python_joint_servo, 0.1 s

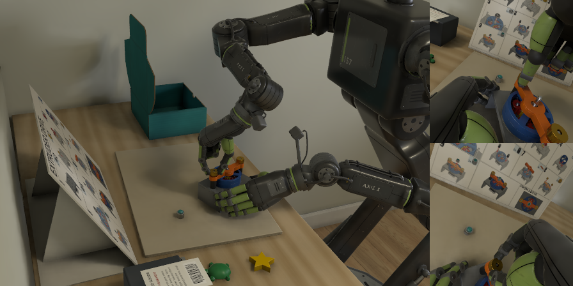R joints 78 6 -96 94 43 -96 108, 478 38 908, 0 0 -100, 95 -32 0, 5, tips 15 33 124, 18 60 126, 7 45 63, -11 43 56, -22 42 51. L joints -13 12 -22 120 -4 -38 79, 423 49 849, 41 -74 -53, -88 -48 -1, 96, tips 17 16 121, 22 -111 121, 5 -110 125, -12 -103 123, -28 -104 103. Torso joints 445. Base. Camera 826 994 1529, -30 -83 -48, -95 32 5
right.servo_j([1.370, 0.106, -1.671, 1.647, 0.746, -1.673, 1.884])
right.gripper.move(0.005)
right.move_thumb(0.015, 0.033, 0.124)
right.move_index(0.018, 0.060, 0.126)
right.move_middle(0.007, 0.045, 0.063)
right.move_ring(-0.011, 0.043, 0.056)
right.move_little(-0.022, 0.042, 0.051)
left.servo_j([-0.235, 0.201, -0.392, 2.089, -0.067, -0.666, 1.373])
left.gripper.move(0.096)
left.move_thumb(0.017, 0.016, 0.121)
left.move_index(0.022, -0.111, 0.121)
left.move_middle(0.005, -0.110, 0.125)
left.move_ring(-0.012, -0.103, 0.123)
left.move_little(-0.028, -0.104, 0.103)
torso.move(0.445)
base.move(0.000, 0.000, 0.000)

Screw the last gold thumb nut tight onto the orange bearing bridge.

right.servo_j([1.358, 0.078, -1.660, 1.610, 0.753, -1.720, 1.934])
right.gripper.move(0.000)
right.move_thumb(0.025, 0.054, 0.116)
right.move_index(0.019, 0.040, 0.118)
left.servo_j([-0.233, 0.200, -0.391, 2.087, -0.063, -0.672, 1.375])
left.move_thumb(0.016, 0.003, 0.124)
left.move_index(0.020, -0.097, 0.125)
left.move_middle(0.005, -0.097, 0.126)
left.move_ring(-0.011, -0.104, 0.123)
